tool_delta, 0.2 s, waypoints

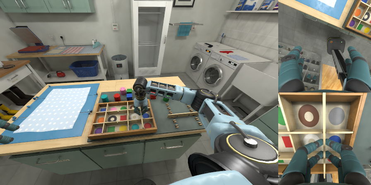R 12 512 387, 2 100 -1, 99 -2 12, 0, tips 18 -8 130, 19 7 131, -19 6 131, -19 -8 130. L -403 243 83, 0 100 0, 89 0 45, 112, tips 19 66 131, 19 -66 131, -19 -66 131, -19 66 131. Base. Head -26 41. Camera 582, 0 66 75, 100 0 0

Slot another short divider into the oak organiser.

R500500508500500500500t500523487i500464472m501463469r501537470 L500500500 B500500500
